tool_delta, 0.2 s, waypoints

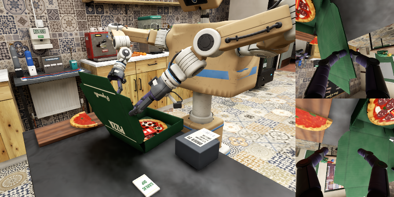R -203 294 846, -32 72 -61, 87 -3 -49, 72, tips 0 -48 146, 0 40 147. L -57 249 563, -74 66 13, -15 2 -99, 0, tips 0 14 145, 0 -2 146. Base. Camera 465, -2 35 94, 100 4 0

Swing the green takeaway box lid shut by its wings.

R478456490482495482484t500508500i500492500 L499499500499500500500t500479489i500529481 B500500500
